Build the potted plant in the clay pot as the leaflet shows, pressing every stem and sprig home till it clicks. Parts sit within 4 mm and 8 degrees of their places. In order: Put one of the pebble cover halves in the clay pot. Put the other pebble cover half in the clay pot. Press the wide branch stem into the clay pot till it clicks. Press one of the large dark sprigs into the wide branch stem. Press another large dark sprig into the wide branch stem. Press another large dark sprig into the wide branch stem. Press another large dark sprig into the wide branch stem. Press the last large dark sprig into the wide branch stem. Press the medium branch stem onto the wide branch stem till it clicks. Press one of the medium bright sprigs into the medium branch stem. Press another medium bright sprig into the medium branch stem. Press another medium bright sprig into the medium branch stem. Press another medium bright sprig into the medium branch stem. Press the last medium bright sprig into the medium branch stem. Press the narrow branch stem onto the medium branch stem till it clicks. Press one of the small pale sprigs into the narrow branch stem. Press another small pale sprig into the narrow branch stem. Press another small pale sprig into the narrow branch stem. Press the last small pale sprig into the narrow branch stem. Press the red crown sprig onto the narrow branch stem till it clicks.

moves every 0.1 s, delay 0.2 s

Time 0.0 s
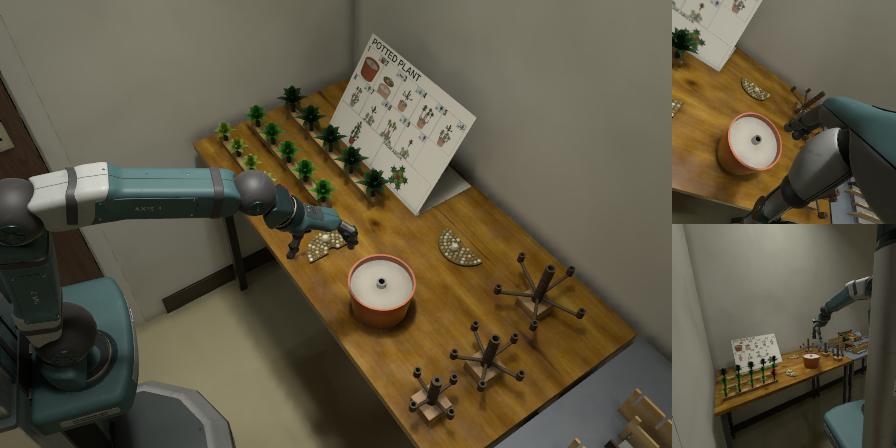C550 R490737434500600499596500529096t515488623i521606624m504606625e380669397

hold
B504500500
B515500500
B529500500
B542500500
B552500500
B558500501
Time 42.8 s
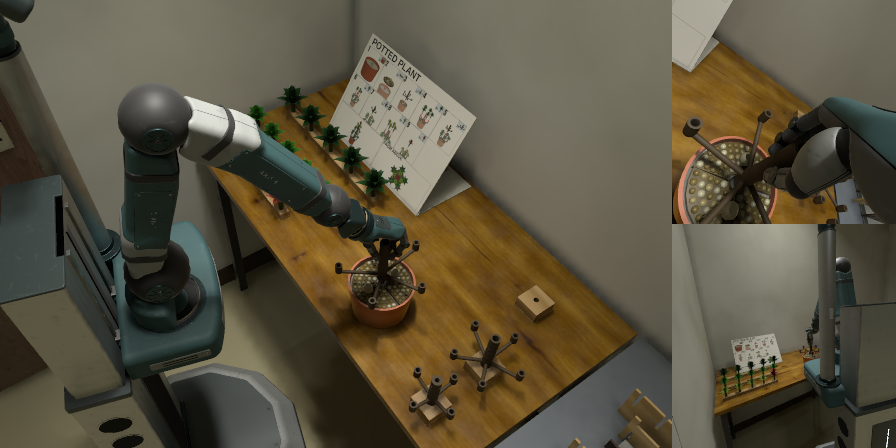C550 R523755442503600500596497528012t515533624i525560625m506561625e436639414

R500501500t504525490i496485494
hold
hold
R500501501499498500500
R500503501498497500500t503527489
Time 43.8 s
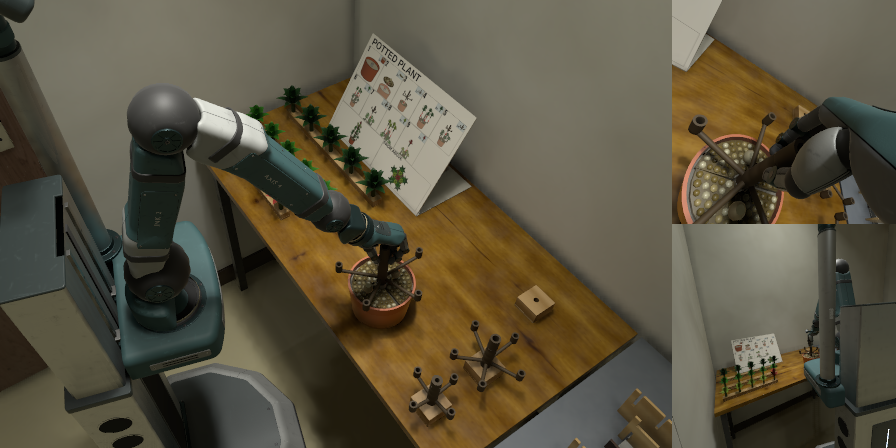C550 R523758442502600502597497525012t516533624i523560625m506560625e439640415

R499516500500500501500t502527489i498486495
R499516500
hold
hold
hold
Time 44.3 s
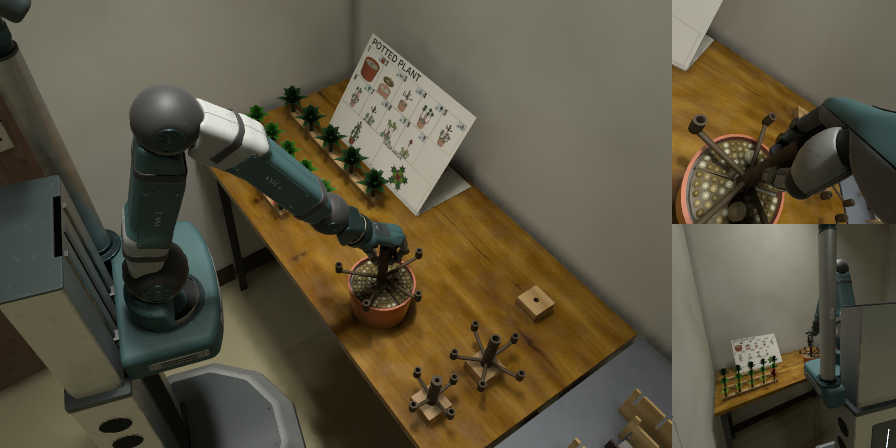C550 R523759442504600502597496525012t516533624i523560625m506559624e440640416

R499507500
R499501500t502525490i498488496m499490496
R500498500
R500496500t502524491
R500496500m500490496
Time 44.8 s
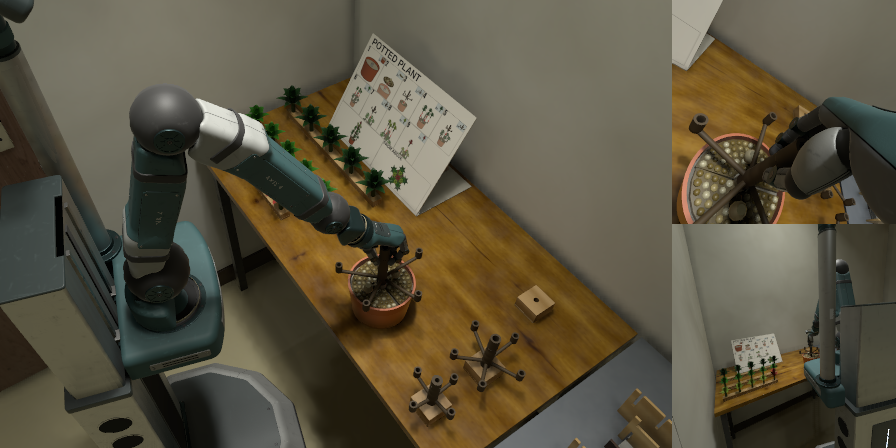C550 R523759442502600502597497525012t516533624i523560625m506560624e439640415

Rt502523491
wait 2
Rt501512496i499494498m500495498
Rt500501500i500501500m499500500
Rt500498500i500502500m500502500
Rt500496500i500504500m500504500
Rt500491500i500510500m501511500
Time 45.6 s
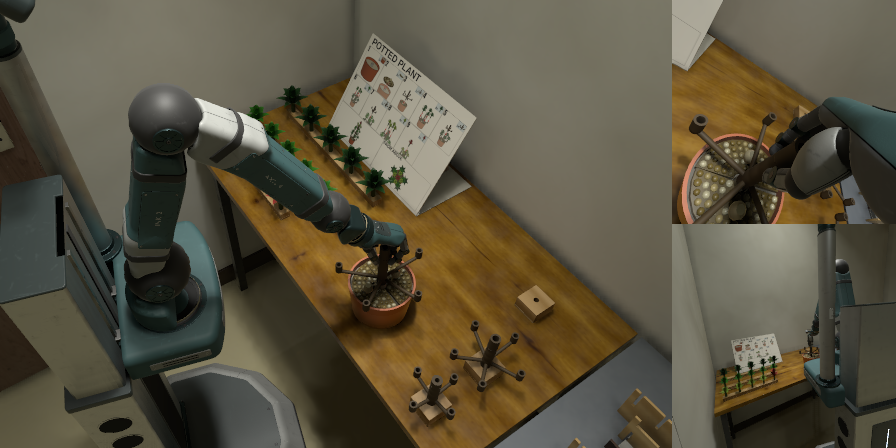C550 R523758442502600502597498525014t516532624i524561626m505560625e439640415

Rt500490500i500510500m501511500
Rt500493500i500507500m501507500
Rt500498500i500502500
hold
hold
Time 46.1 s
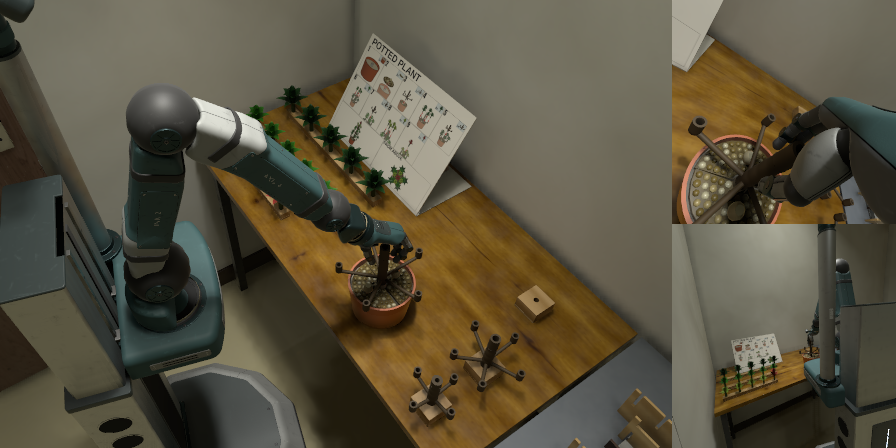C550 R523757442502600502597497525036t516521624i524572626m506572625e438640415

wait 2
R500489500
R500477500
R499471500
R500472500
R501475500
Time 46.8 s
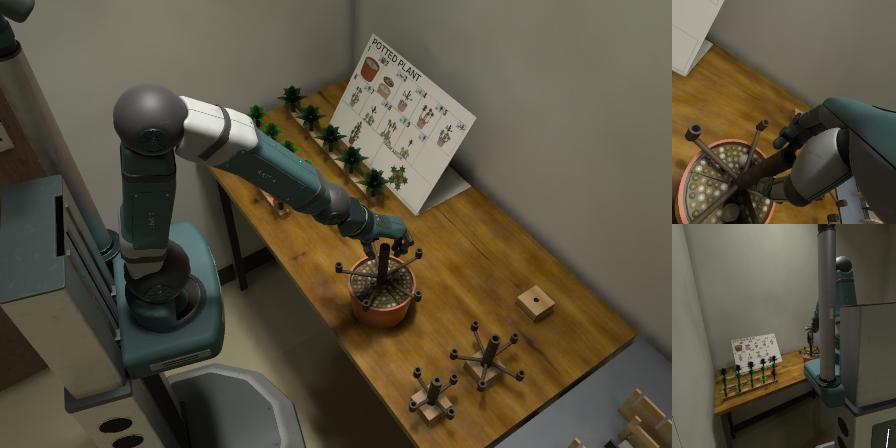C550 R523751442502600502597497525036t516521625i524572626m506572625e435639414

R500479500
R500487500
hold
hold
hold
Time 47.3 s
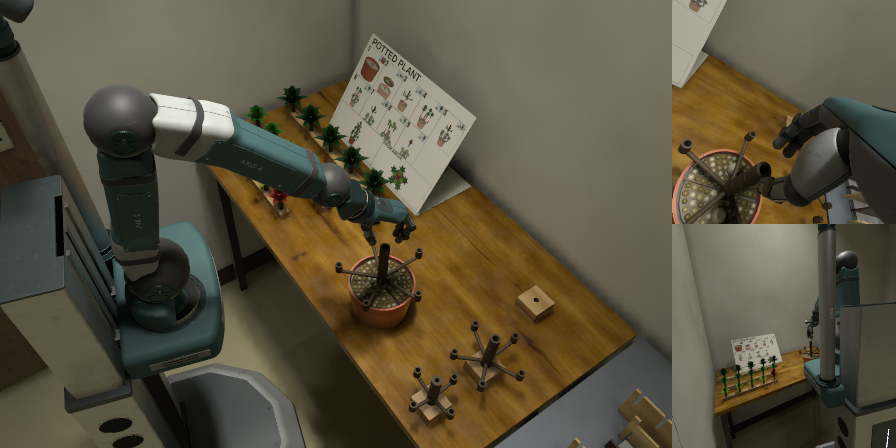C550 R523740442502600502597497525036t516522625i524572626m506572625e426637412

hold
B500500494
B500500484
B500500472
R500500499 B500500462
R500500499 B500500452
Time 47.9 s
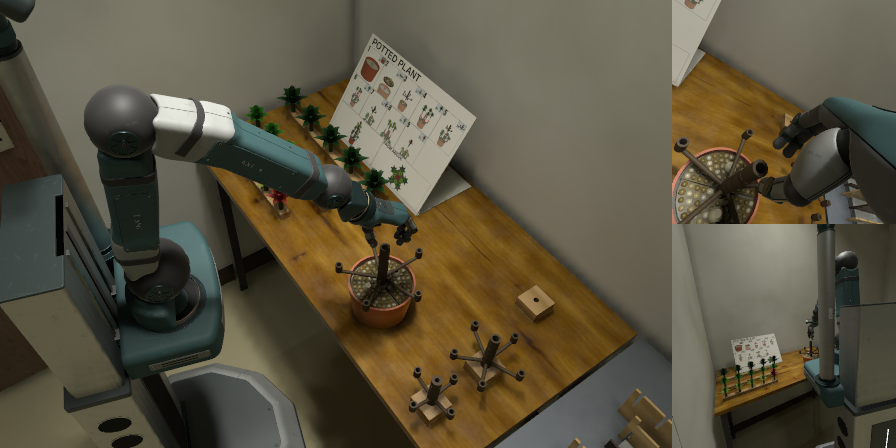C550 R524741440502600502597498523036t516521625i524572626m506572625e426637411

B500500443
B500500435
R500500499 B500500429
B500500424
B500500422
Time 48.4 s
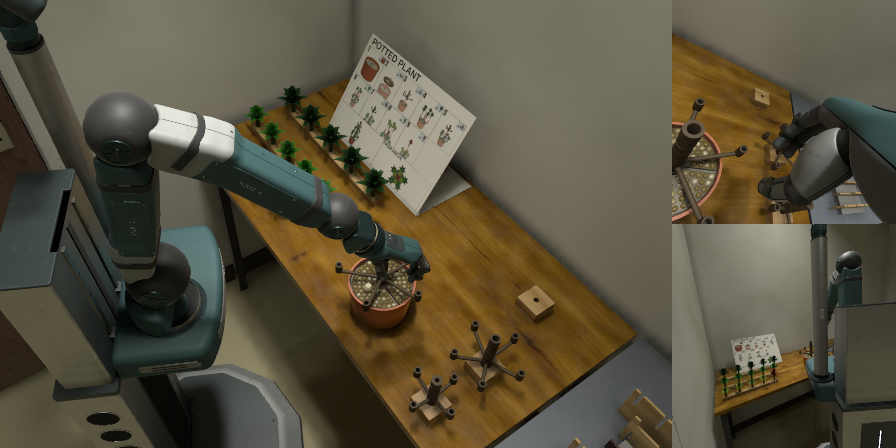C550 R528741417502600501600498504036t516522625i524572626m506572625e427637407

B500500422
B500500422
B500500425
B500500428
B500500434
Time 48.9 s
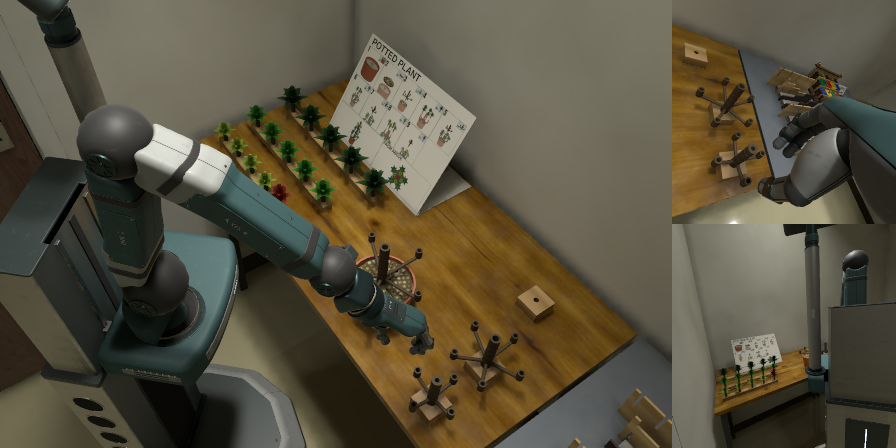C550 R526741380503600500597498475036t516522625i524572626m506572625e426637400

B500500440
B500500449
R500500500 B500500458
B500500469
B500500481
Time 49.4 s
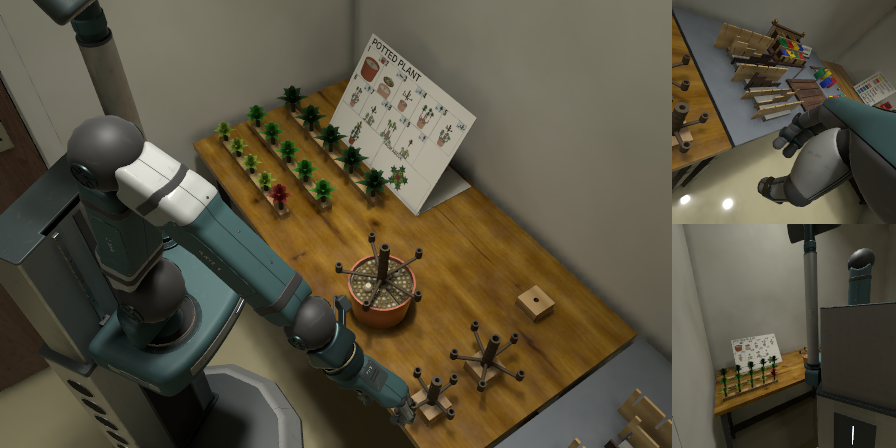C550 R517741352503600500588498453036t516522625i524572626m506572625e424637395

R500500500 B499500492
R500500501 B492500499
B478500501
B463500501
B454500501
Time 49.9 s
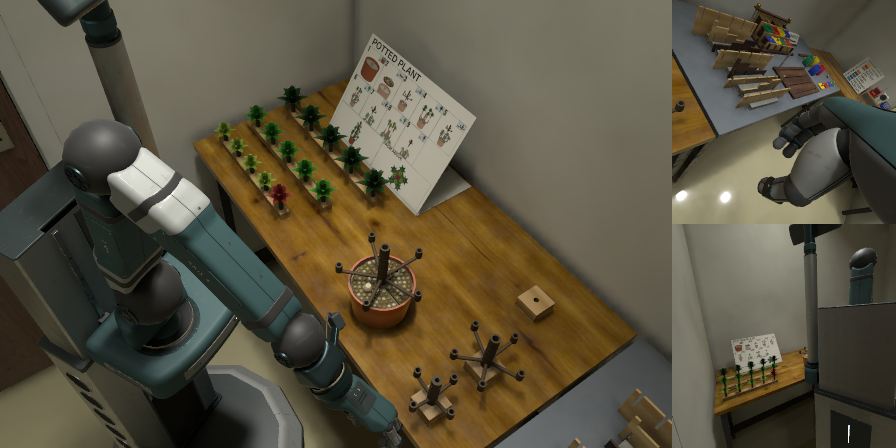C550 R512741345502600500585498447036t516522625i524572626m506572625e423637395

B453500501
B461500501
R501500499 B475500501
B491500502
B500500507
